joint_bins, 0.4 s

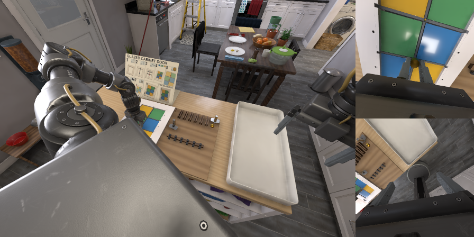R joints 144 -4 -133 106 -31 41 -159, 456 -24 1305, 0 0 -100, 0 -100 0, 110. L joints 72 88 -116 101 -46 -9 -52, 271 604 936, 0 0 -100, 47 -88 0, 23. Torso joints 924. Base. Head 48 50. Camera 101 58 1615, 43 48 -77, 74 -67 0

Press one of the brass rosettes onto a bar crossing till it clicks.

128 128 128 128 128 128 128 255 125 126 126 125 133 129 127 0 128 128 128 128 128 128
